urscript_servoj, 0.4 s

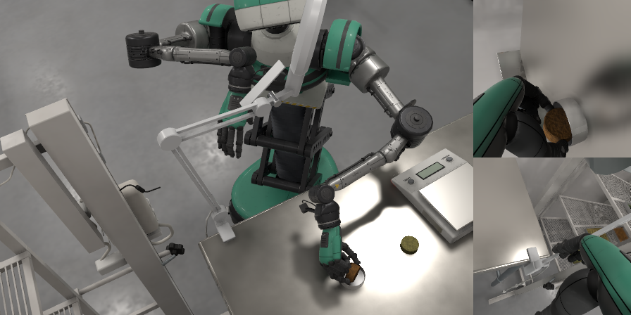R joints 125 25 -82 110 -98 96 -96, 430 19 1143, 0 0 -100, 100 0 0, 96, tips 15 -12 123, 21 106 124, 4 106 125, -13 107 122, -28 104 102. L joints 76 54 -73 94 23 -76 13, 630 367 927, 13 75 -65, -97 24 9, 28, tips 14 -17 124, 14 -74 125, 6 -45 67, -10 -42 59, -22 -40 54. Torso joints 231. Camera 1173 408 2170, -52 -30 -80, -34 93 -12
servoj([2.1733, 0.4381, -1.4356, 1.9281, -1.7066, 1.6803, -1.6699]) # right
rq_move(0) # right
set_thumb([0.015, -0.012, 0.123]) # right
set_index([0.021, 0.106, 0.124]) # right
set_middle([0.004, 0.106, 0.125]) # right
set_ring([-0.013, 0.107, 0.122]) # right
set_little([-0.028, 0.104, 0.102]) # right
servoj([1.3244, 0.9349, -1.2773, 1.6480, 0.4049, -1.3197, 0.2315]) # left
rq_move(182) # left
set_thumb([0.014, -0.017, 0.124]) # left
set_index([0.014, -0.074, 0.125]) # left
set_middle([0.006, -0.045, 0.067]) # left
set_ring([-0.010, -0.042, 0.059]) # left
set_little([-0.022, -0.040, 0.054]) # left
set_torso([0.231])

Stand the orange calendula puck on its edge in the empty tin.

servoj([1.3384, 0.9397, -1.2659, 1.6583, 0.4220, -1.3362, 0.2131]) # left
rq_move(173) # left
set_thumb([0.014, -0.014, 0.125]) # left
set_index([0.015, -0.076, 0.125]) # left
set_ring([-0.010, -0.041, 0.059]) # left
set_little([-0.021, -0.041, 0.054]) # left
